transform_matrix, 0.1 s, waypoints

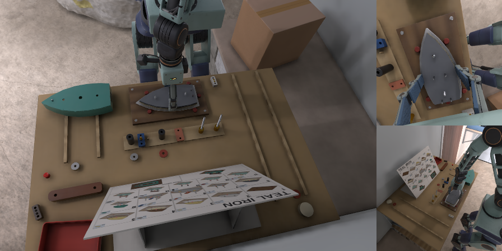R 323 -71 44, -1 0 -100, -100 0 1, 89. Base. Camera 795 -154 747, -43 16 -89, 20 98 7
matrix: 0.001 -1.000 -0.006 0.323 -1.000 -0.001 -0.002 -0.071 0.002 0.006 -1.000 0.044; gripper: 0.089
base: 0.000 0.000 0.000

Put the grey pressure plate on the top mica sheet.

matrix: -0.001 -1.000 -0.006 0.323 -1.000 0.001 0.003 -0.071 -0.003 0.006 -1.000 0.043; gripper: 0.100
